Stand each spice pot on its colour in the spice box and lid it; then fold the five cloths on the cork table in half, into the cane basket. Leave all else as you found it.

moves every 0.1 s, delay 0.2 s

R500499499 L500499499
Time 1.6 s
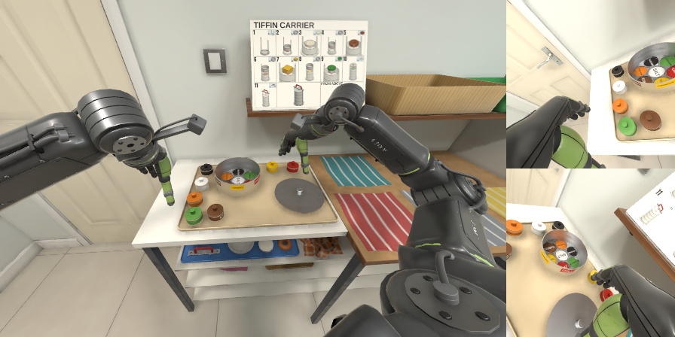C536 R531575361500600500453500588096t515488623i521606624m504606625r487607622l472604602e602565313 L448569328501600501546500411096t515512623i521394624m504394625r487393622l472396602e397542264 E472536

hold
L499499498i501500500r500511501l500502501
R499498498 Li502500500m501500500r500542494l502524507
Li502500500m502500500r502563467l506554496
Lr503551448l507561468
Ll505539455
Ll501511465
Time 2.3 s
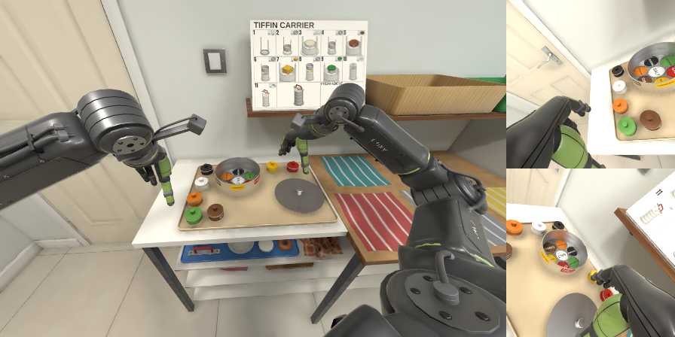C536 R531574360500600500453500588096t515488623i521606624m504606625r487607622l472604602e602565313 L448569328500600501547500411096t515512623i523395624m506394625r489457591l477450598e397542264 E472536

Ll500499483
Lr500500495
hold
Ri501500500r500489501l500498501
Ri502500500m501500500r500458494l502476507
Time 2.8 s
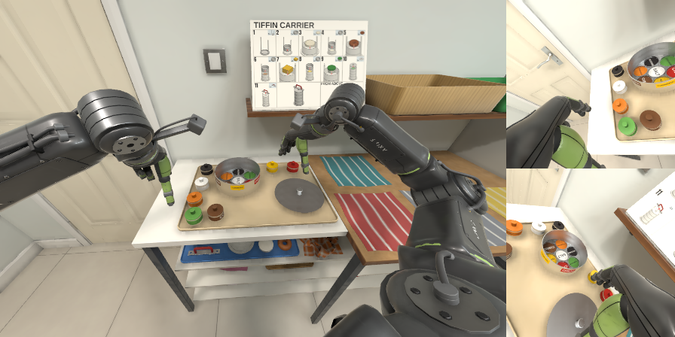C536 R531574360500600500453500588096t515488623i521606624m504606625r487607622l472604602e602565313 L448569328500600501547500411096t515512623i523394624m506394625r490460567l478461560e397542264 E472536

Ri502500500m502500500r502437467l506446496
Rm502500500r503449447l507439468
Rr502476456l505461455
Rr501496479l501489465
Rl500501483
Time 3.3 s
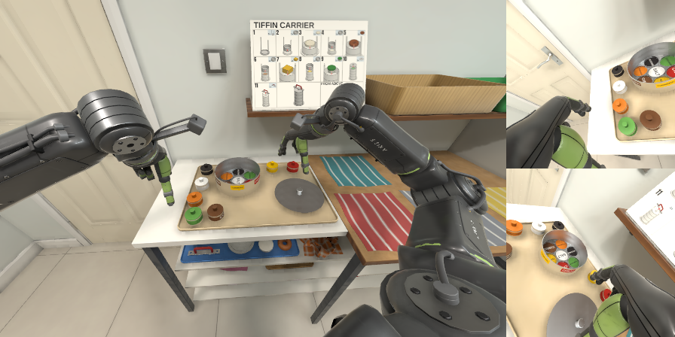C536 R531574360500600500453500588096t515488623i523606624m506606625r490540574l479538577e602565313 L448569328500600501547500411096t515512623i523394624m506394625r490460566l478461560e397542264 E472536

Rr500500498
Rr500501496l501500497 B502500495
B508498483
Rr500500498 B515496468
Rr500500499 B522495453
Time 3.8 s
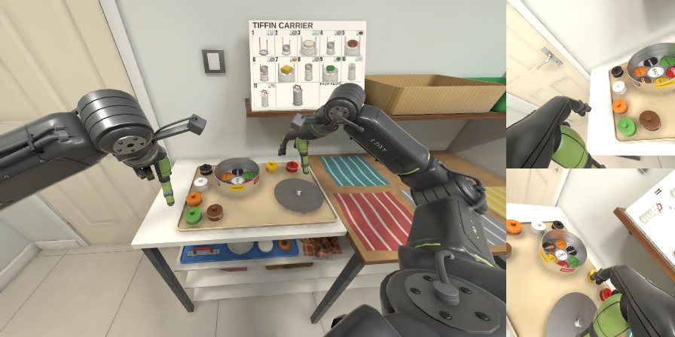C536 R531574361500600500453500588096t515488623i523606624m506606625r490540567l479539560e601565315 L448569328500600501547501411096t515512623i523394624m506394625r490460566l478461560e397543263 E472536

B527494441
L499500501 B530492434
B531491432
B530492434
B528493439
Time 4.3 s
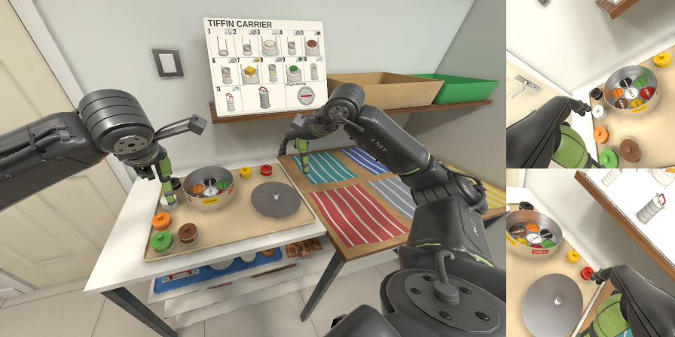C536 R531575361500600500453500588096t515488623i523606624m506606625r490540566l479539560e602565313 L448569328501600500547500411096t515512623i523394624m506394625r490460566l478461560e398542264 E472536

B523494449
B517495461
B510497477
B504499492
hold
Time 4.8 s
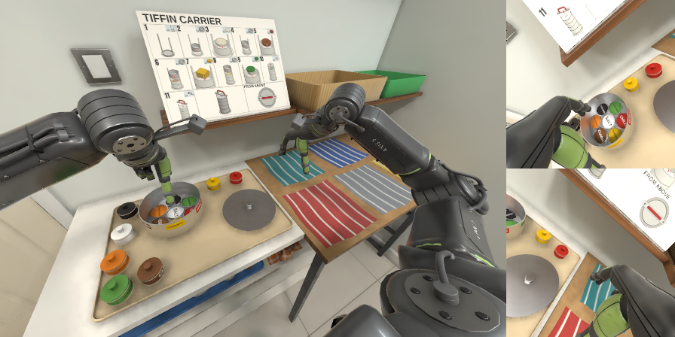C536 R531575360500600500453500588096t515488623i523606624m506606625r490540566l479539560e602565312 L448569327500600500547500411096t515512623i523394624m506394625r490460566l478461560e397542263 E472536

hold
hold
hold
hold
hold
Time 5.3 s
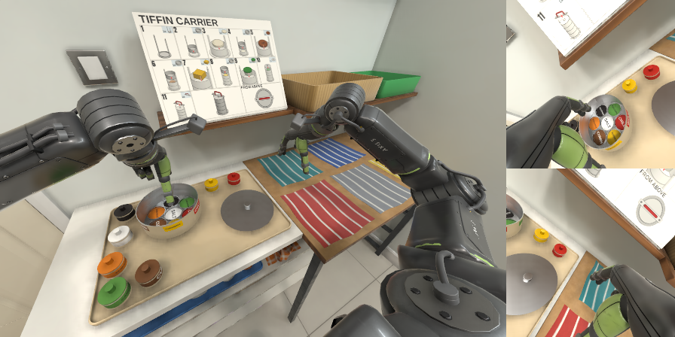C536 R531574361500600500453500588096t515488623i523606624m506606625r490540566l479539560e602565313 L448569328500600501547500411096t515512623i523394624m506394625r490460566l478461560e397542264 E472536

hold
hold
E512503
E539510
E570518
E591523
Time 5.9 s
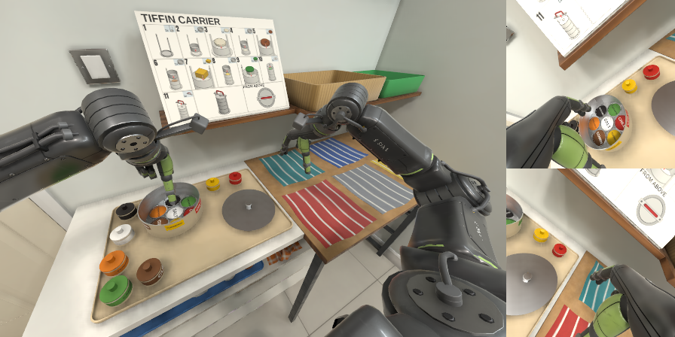C537 R538574359500600500457500591096t515488623i523606624m506606625r490540566l479539560e606565308 L453569331500600501542500409096t515512623i523394624m506394625r490460566l478461560e399542269 E475537

E591523
E570518
hold
hold
hold
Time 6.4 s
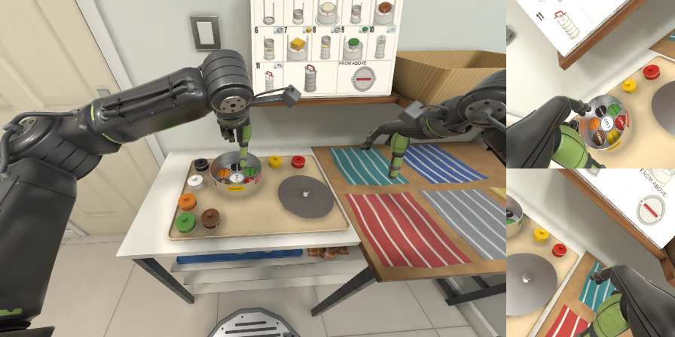C543 R588572333500600500498500600096t515488623i523606624m506606625r490540566l479539560e630563258 L499566342501600500501500400096t515512623i523394624m506394625r490460566l478461560e425540308 E499543

hold
hold
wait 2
L492503502500502500500t500497501i500503501m500501500l500500499
L484506506500503500500t500491502i500507502m500504500r500499498l501500498
L480507507500504500500t500495501i500504501m500505500r500499500l501500500
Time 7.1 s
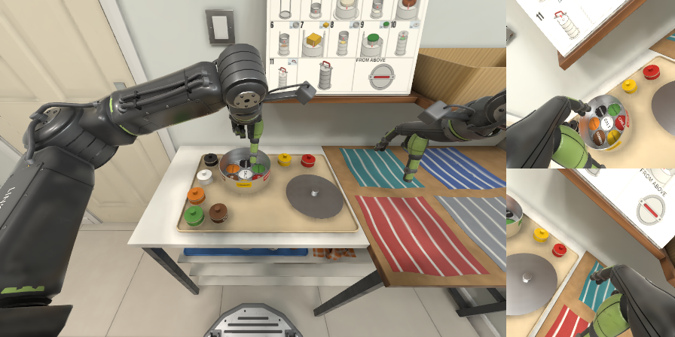C543 R589572332500600500499500600096t515488623i523606624m506606625r490540566l479539560e630563257 L499567342501600500499500400096t515512623i523395624m506394625r490460566l478461560e424540309 E500543

L480507507500504500500t500490502i500508501m500507500r500500499l500500499
L480508507500504500500t500499500i501502500m500504500r500500501l500500501
L479509508500504500500t500493501i500502500m500503500r500500499l500500499
L477509509500505500500t500482501i500506501m500508500r500500498l500500498
L475509509500505500500t500499499i500503499m500505500r500500501l500500501
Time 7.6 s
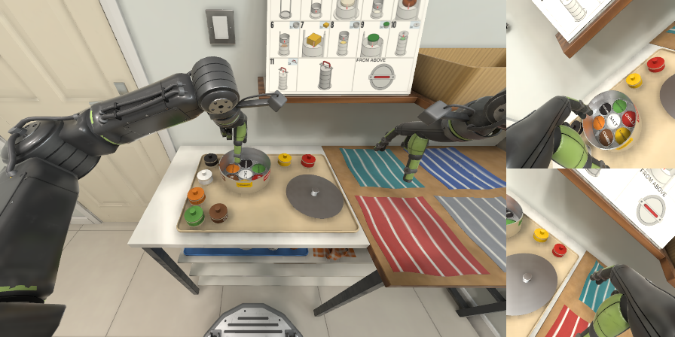C543 R589572332500600500499500600096t515488623i523606624m506606625r490540566l479539560e630563257 L489572347500600500491500400085t515502625i524403626m506401625r490460566l479461559e414546306 E500543

L473510510500505500500t500503498m500505500r500500501l500500501
L473511511500506500500t500505498i500505499m500505500
L472511511500506500500t500498499i500504500
L471511511500506500500t500495500i500510500m501505500
L471512511500506499500t500494500i500505500m501505500e480508486
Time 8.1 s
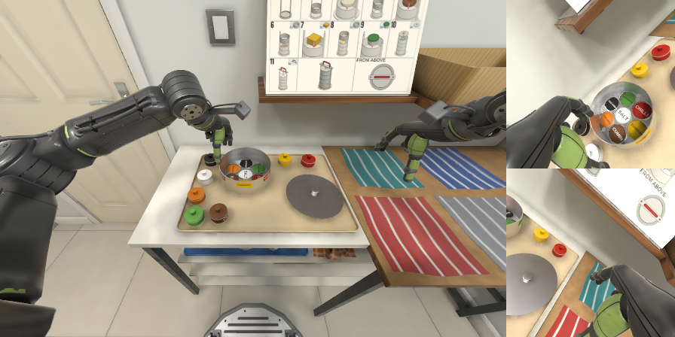C543 R589572332500600500499500600096t515488623i523606624m506606625r490540566l479539560e630563257 L475578353500600500481500402071t515497624i523411625m506411625r490460566l479461559e402552300 E500543

L472512511500505500500t500489500i500509500m500510500e481506486
L472511511500505500500i500503500m500504500r500500499
L474511510500506500500t501482499i500508500m500508499r500500497l500500497
L477512509500505500500t500497500i500505500m500505500r500500501l501500500
L481515507500504500500t499498500i500505500r500500501l500500501
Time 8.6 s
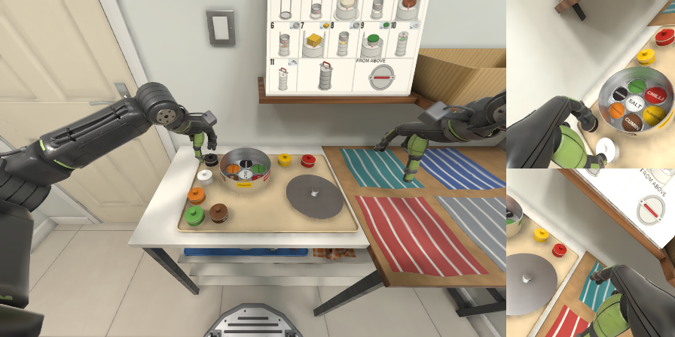C543 R589572332500600500499500600096t515488623i523606624m506606625r490540566l479539560e630563257 L460585360500600500470500405048t516483624i523420625m506419625r490460565l479461559e392556292 E500543

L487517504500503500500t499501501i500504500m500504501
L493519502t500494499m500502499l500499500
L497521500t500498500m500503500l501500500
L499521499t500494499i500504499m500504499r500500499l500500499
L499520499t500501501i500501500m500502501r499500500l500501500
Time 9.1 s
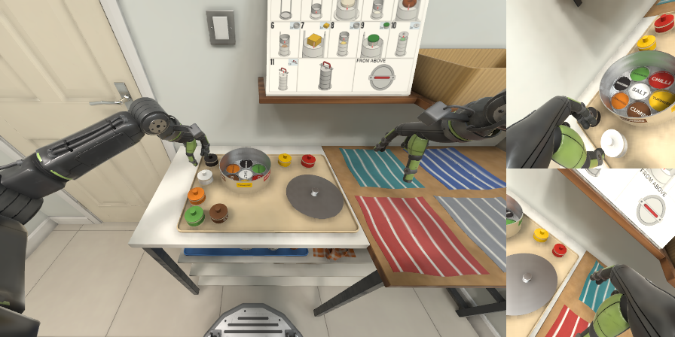C543 R589572332500600500499500600096t515488623i523606624m506606625r490540566l479539560e630563257 L454595363500600499466499406036t515477624i523427625m506426625r490460566l479460559e389561289 E500543

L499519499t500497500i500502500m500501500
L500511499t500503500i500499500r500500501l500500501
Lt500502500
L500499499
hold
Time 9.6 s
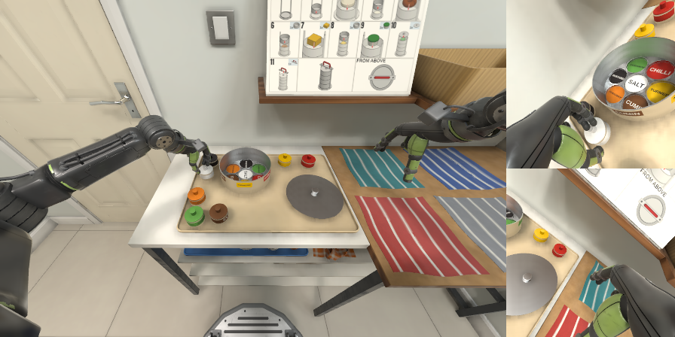C543 R589572332500600500499500600096t515488623i523606624m506606625r490540566l479539560e630563257 L454603363500600500466500406034t515478624i523428625m506428625r490460566l478461560e389565288 E500543

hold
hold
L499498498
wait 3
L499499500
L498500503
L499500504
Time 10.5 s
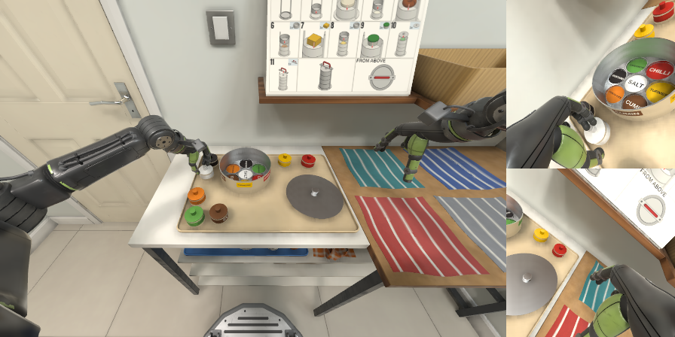C543 R589572332500600500499500600096t515488623i523606624m506606625r490540566l479539560e630563257 L453603363500600500466500406035t515479624i523428625m506428625r490460566l478461560e389565288 E500543

L499500504
L498500505
L498500505
L499500504
L499500504
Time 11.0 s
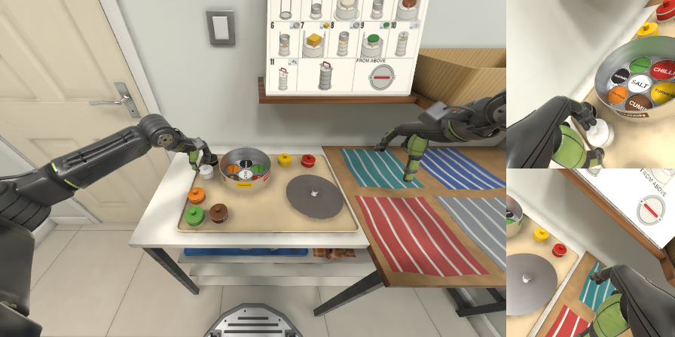C543 R589572332500600500499500600096t515488623i523606624m506606625r490540566l479539560e630563257 L453603366500600500466499406035t515479624i523428625m506428625r490460566l478461560e390565289 E500543

L499500505
L498500505
L498500504
L498501504e501496502
L498501505e501498501
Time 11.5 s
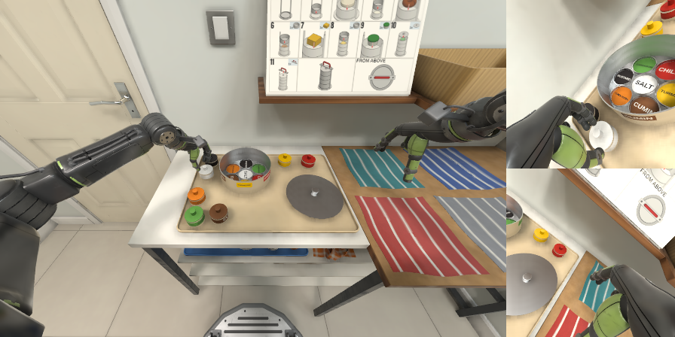C543 R589572332500600500499500600096t515488623i523606624m506606625r490540566l479539560e630563257 L452604369500600500466499406035t515479624i523428625m506428625r490460566l478461560e391565291 E500543

L499500505e502502501
L499502503e502503501
L499504502e501501501
L499504501
L500504500
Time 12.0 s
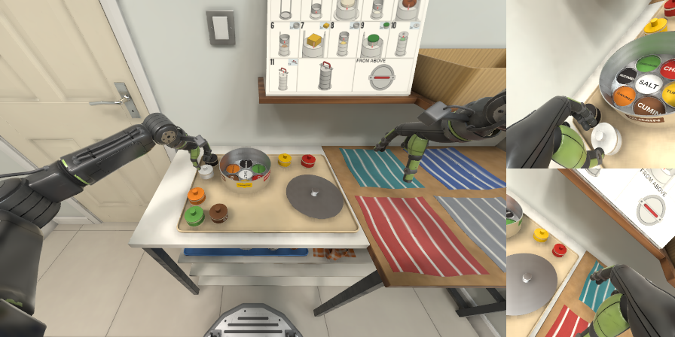C543 R589572332500600500499500600096t515488623i523606624m506606625r490540566l479539560e630563257 L452605371500600500466500406035t515479624i523428625m506428625r490460566l478461560e392565292 E500543

L500504499
L499505499
L499505499
L499505499
L499504499
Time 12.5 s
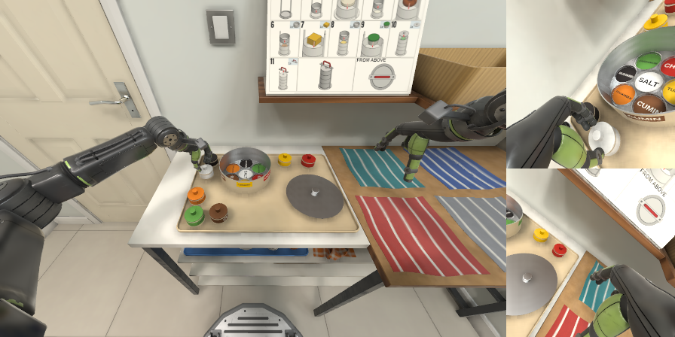C543 R589572332500600500499500600096t515488623i523606624m506606625r490540566l479539560e630563257 L452608371500600500466500406035t515479624i523428625m506428625r490460566l478461560e393566291 E500543

L500503499
hold
hold
L499498499
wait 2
Lt500495500i500504500m500505500
hold
